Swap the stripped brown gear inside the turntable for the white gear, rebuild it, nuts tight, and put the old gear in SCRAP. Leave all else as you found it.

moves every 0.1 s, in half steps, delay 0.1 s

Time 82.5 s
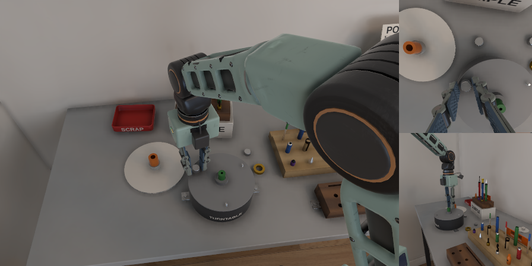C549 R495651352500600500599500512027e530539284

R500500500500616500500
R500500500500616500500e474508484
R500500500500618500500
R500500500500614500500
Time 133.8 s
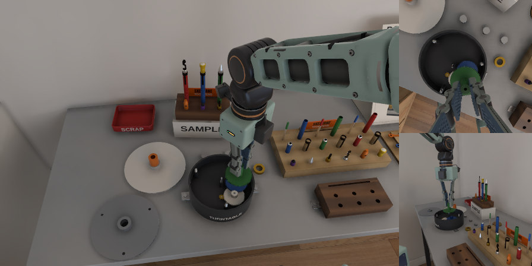C549 R518639343501600500570500572017e555531272

R462522505
R485516503
hold
hold
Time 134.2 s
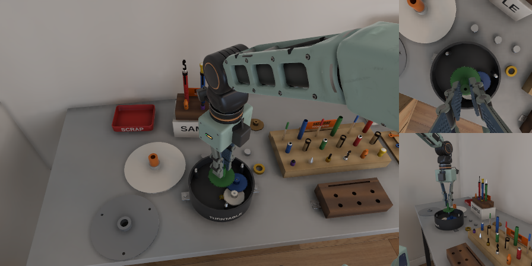C549 R511642345500600500571500571017e548532276

hold
hold
R500502500
R500504500
R500506500
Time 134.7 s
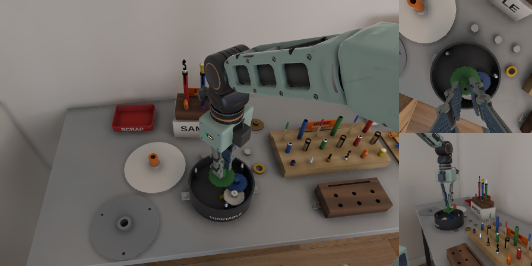C549 R511642345500600501571500571017e549532276

R500508500
R500508500
R500506500
R500504500
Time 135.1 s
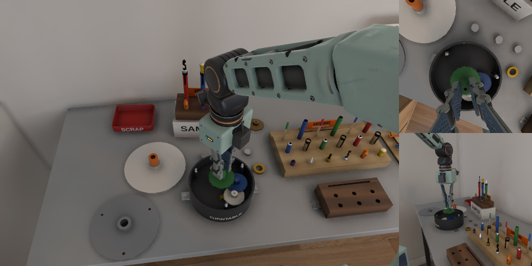C549 R511644345500600500571500571017e548532276

R500504500
R500506500
R500510500e489502501
R500512500e487502500
